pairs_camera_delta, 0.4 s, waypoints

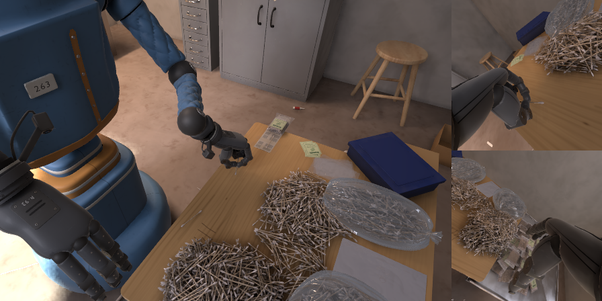R -201 148 415, 0 72 70, 87 35 -36, 96, tips 17 -13 122, 29 106 123, 6 107 125, -18 107 121. L 34 45 842, 8 73 67, -91 33 -25, 0, tips 17 -39 107, 24 -50 109, 6 -44 69, -13 -41 60. Camera 656, 0 -72 -70

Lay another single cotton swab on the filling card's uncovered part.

R: position x=+0 y=+0 z=+0 rotation rx=-0.1 ry=+0.0 rz=+0.0 | L: position x=+52 y=-51 z=+50 rotation rx=-0.2 ry=+7.8 rz=+4.2 thumb thumb_x=+1 thumb_y=-2 thumb_z=-1 index index_x=+0 index_y=+3 index_z=-2 middle middle_x=+0 middle_y=+0 middle_z=+1 ring ring_x=+0 ring_y=+0 ring_z=+0
